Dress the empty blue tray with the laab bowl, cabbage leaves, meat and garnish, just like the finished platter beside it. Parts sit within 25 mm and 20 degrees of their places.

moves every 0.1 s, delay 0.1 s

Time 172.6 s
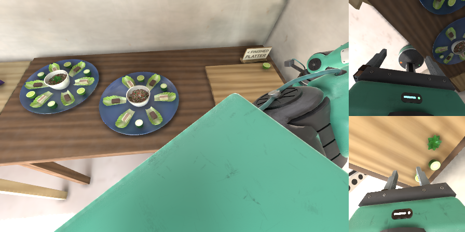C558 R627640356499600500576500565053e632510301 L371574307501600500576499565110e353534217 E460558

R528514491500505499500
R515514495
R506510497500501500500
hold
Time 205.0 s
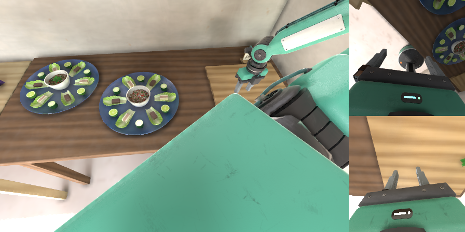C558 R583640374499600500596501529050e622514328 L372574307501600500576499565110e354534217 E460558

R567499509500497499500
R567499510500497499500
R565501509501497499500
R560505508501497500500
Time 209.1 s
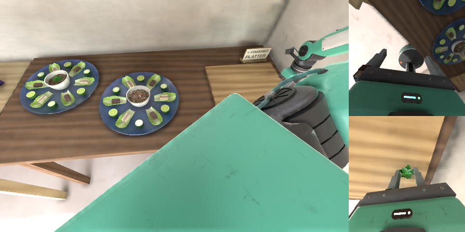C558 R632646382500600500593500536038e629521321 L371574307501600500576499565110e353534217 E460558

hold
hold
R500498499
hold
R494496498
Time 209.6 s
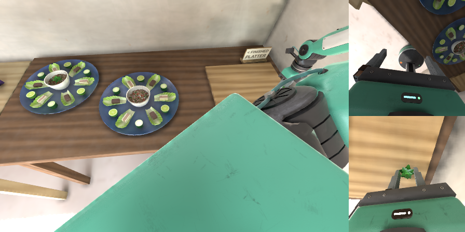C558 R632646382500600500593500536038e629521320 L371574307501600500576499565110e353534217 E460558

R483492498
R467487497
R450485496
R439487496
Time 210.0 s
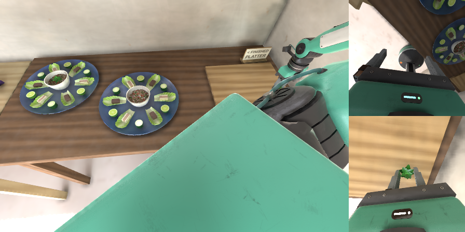C558 R624643381500600500594500535038e628518320 L371574307501600500576499565110e353534217 E460558

R435491496
R433495496
R432498495
R433499495
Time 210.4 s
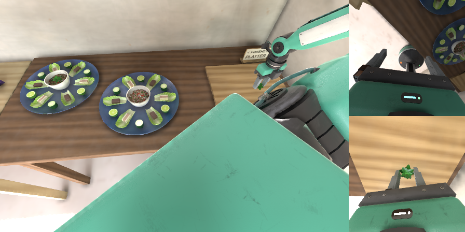C558 R598640380501600500593499535038e624514325 L371574307501600500576499565110e354534217 E460558

R432499495
R432499495
R433499496
R433500495
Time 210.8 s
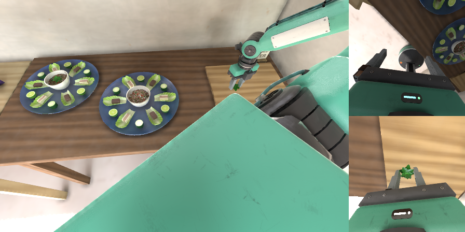C558 R569639379501600500593499535038e622523333 L372574307501600500576499565110e354534217 E460558

R434499496
R434499496
R433499496
R433500495e466590525
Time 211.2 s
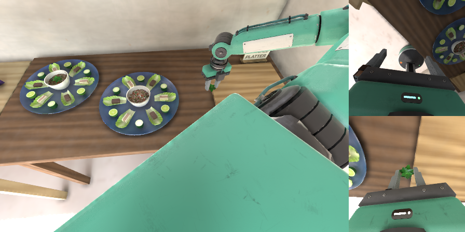C558 R544639378501600500594499535038e620549344 L372574307501600500576499565110e354534217 E460558

R434500495e455581524
R432499495
R433499495500500501500
R433499496
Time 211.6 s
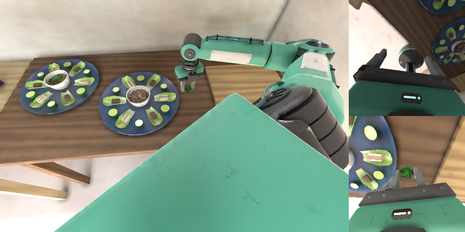C558 R512639376501600500593500536038e602583354 L372574307501600500576499565110e354534216 E460558

R433500495
R433500495
R434499496
R438500496
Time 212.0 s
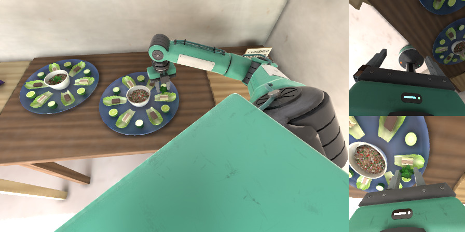C558 R483640374500600500593500536038e574601360 L372574307501600500576499565110e354534216 E460558

R444503496
R458509497
R476518498
R491521499
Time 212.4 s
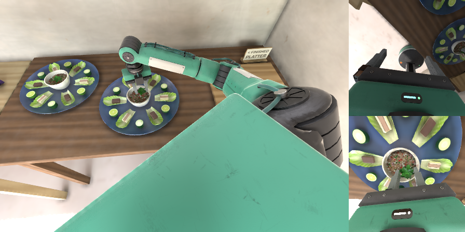C558 R460641373500600500593500536038e550606362 L372574307501600500576499565110e354534216 E460558

R499517499
R500510499
hold
hold
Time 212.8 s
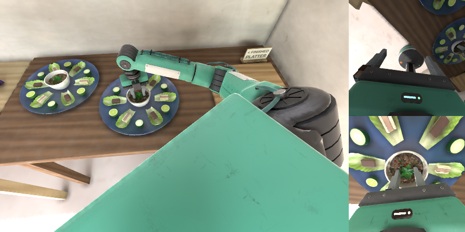C558 R457649373500600500593500536038e548609360 L372574307501600500576499565110e354534216 E460558

R501499500
hold
hold
hold
R502499499
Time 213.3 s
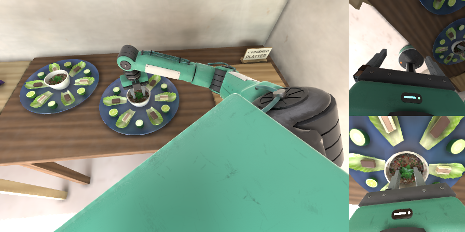C558 R457649373500600500593500536038e549609360 L372574307501600500576499565110e354534216 E460558

hold
hold
hold
R500499499500500500513
hold
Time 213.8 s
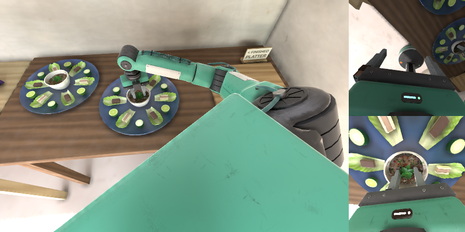C558 R457649373500600500593500536038e549609360 L372574307501600500576499565110e354534216 E460558

hold
hold
R501493500
R501482500
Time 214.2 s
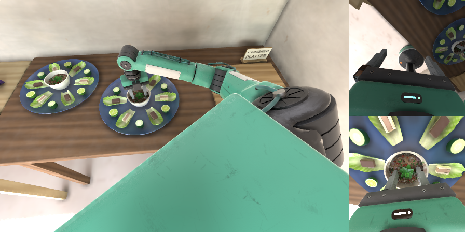C558 R457649373500600500593500536051e549609360 L372574307501600500576499565110e354534216 E460558

R501466500e498479513
R502451500e500459523
R507442502500500500540e505449526
R513439505500500500540e510444524
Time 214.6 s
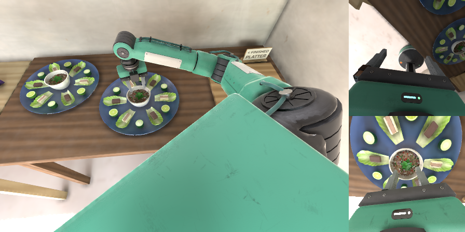C558 R458633373500600500593500536051e549600365 L372574307501600500576499565110e354534216 E460558

R520442509500500500540e518445519
R526447512499500500536e522451513
R527457512e522458508
R525467512e522472503
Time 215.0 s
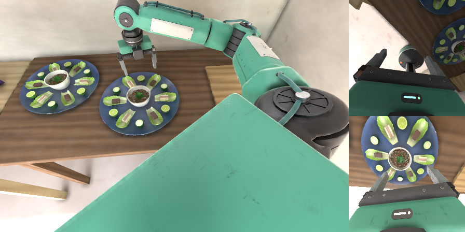C558 R466610378500600500593500536110e557577374 L372574307501600500576499565110e354534216 E460558

R520478509e516485500
R514486506
R508492503
R504496501
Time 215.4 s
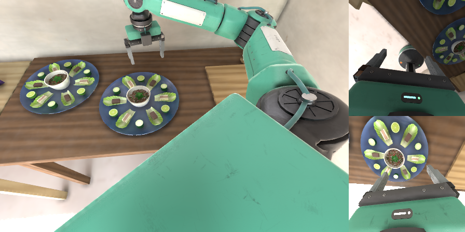C558 R474602382500600500593500536110e564569374 L372574307501600500576499565110e354534216 E460558

hold
hold
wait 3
R499499498
hold
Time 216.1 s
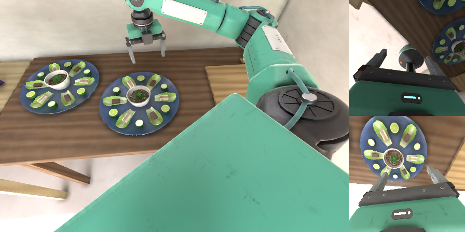C558 R474601382500600500593500536110e565568374 L372574307501600500576499565110e354534216 E460558

hold
R501499499
hold
hold
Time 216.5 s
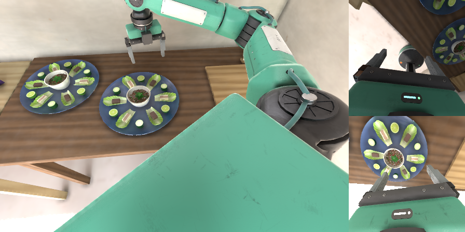C558 R474601382500600500593500536110e565568374 L372574307501600500576499565110e354534216 E460558

hold
hold
hold
hold
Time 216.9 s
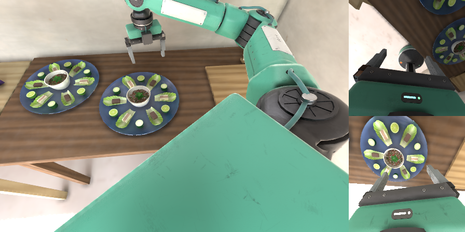C558 R474601382500600500593500536110e565568374 L372574307501600500576499565110e354534216 E460558

done
